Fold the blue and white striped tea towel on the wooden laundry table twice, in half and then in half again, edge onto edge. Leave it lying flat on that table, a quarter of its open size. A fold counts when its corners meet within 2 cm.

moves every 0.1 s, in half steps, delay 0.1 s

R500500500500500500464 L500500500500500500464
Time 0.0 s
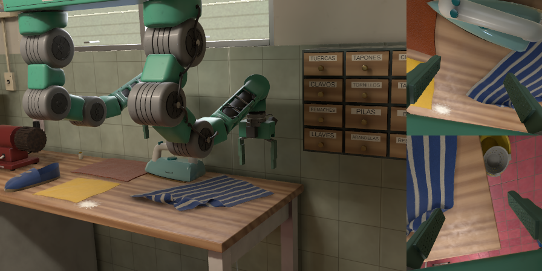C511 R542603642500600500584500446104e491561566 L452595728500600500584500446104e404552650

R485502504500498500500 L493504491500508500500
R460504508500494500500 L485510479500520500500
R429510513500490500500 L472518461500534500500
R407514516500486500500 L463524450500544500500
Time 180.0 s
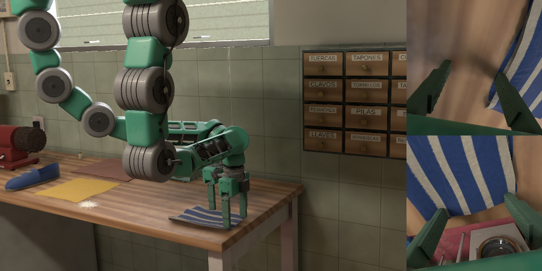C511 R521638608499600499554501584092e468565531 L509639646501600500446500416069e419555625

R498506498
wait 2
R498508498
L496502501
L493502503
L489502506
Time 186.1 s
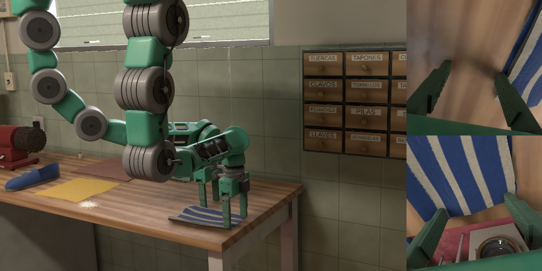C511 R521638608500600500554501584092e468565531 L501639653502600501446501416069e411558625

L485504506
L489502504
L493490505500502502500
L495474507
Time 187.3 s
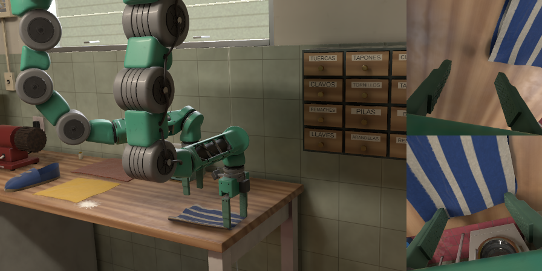C511 R521638608500600500554501584092e468565531 L486627654501600500446501416070e397559621

L498500500
hold
hold
R497504495 L498496500500500500534
R497496495 L498490500
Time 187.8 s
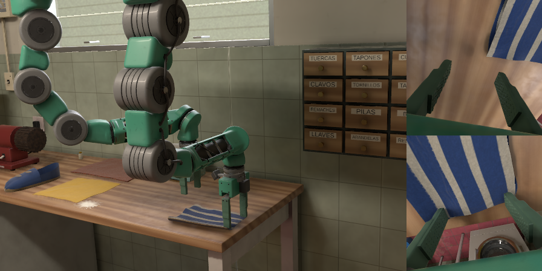C511 R521638608500600500554501584092e468565531 L486627654500600500446500416070e397559621

R497476495 L498478500
R499452496 L498468500
R498424490 L492454499
R493410477500500500500 L486446498
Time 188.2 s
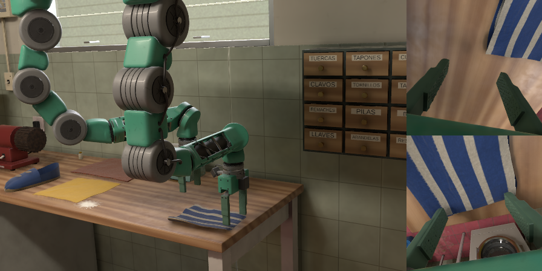C511 R520632607499600499554501584093e467565530 L485622654501600500446501416086e396559621

R488406460 L475442494
R484412447500500498500 L471444492
R484422445e480488473 L471448494e475484490
R485432451502500500500 L473454494
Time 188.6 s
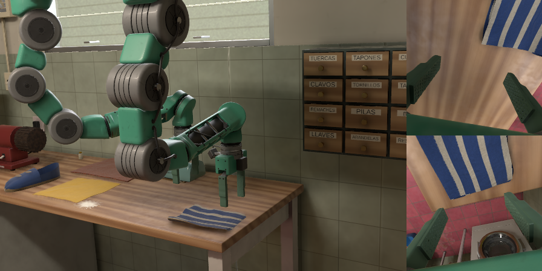C511 R518615600500600499554500584093e462562523 L481612653501600500446501416104e392557619

R490446462502500500500e475480476 L477464494e488492496
R492460471e484484485 L483472495e488496496
R494478483 L490484497
R499492494
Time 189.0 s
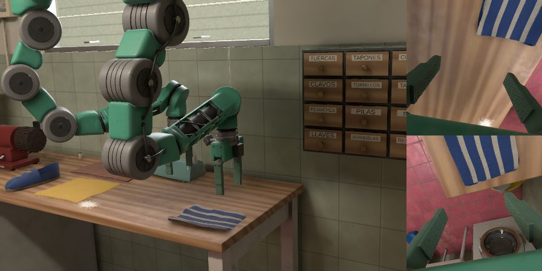C511 R516605593500600500554499584093e458559520 L477605652501600500446501416104e389556618

hold
hold
hold
hold
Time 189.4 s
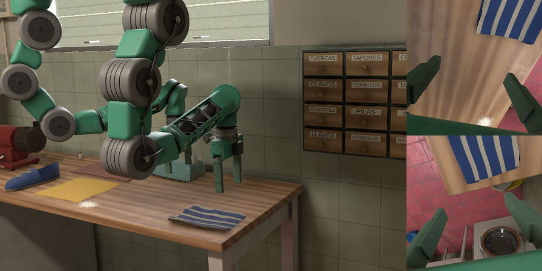C511 R516605592500600500554500584093e458559520 L477604652500600500446501416104e389556618

hold
hold
hold
hold
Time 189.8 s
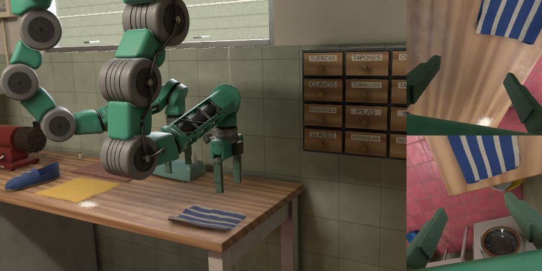C511 R516605593500600500554500584093e458559520 L477605652500600500446501416104e389556618

hold
hold
hold
hold
